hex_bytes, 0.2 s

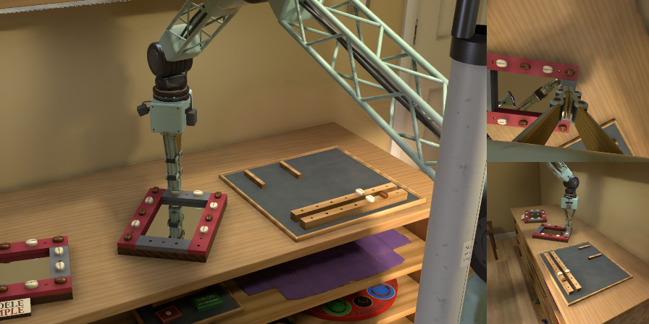R -172 836 1621, 0 100 0, 16 0 99, 0. Camera 1681, 0 43 90, 100 -1 0

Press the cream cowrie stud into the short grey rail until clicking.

6F482574E7FE80187FFF6
